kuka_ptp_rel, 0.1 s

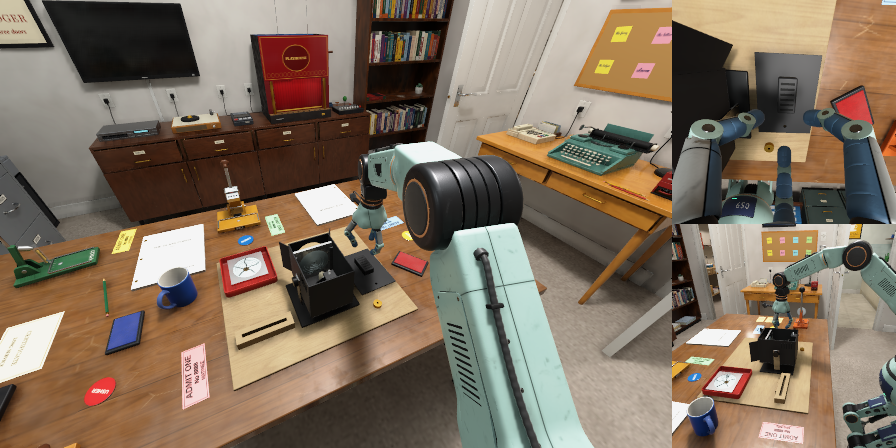R joints 17 32 73 4 62 99, 561 -173 901, 6 -2 -100, -46 -89 -1, 51, tips 0 -34 146, 29 17 146, -29 17 146. Torso joints 167. Base. Camera 58 172 1431, 72 -35 -60, -43 -90 0

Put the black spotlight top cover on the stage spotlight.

PTP_REL {A1 -0.03, A2 1.93, A3 0.04, A4 -0.37, A5 -1.30, A6 0.75}
GRIP(51.2)
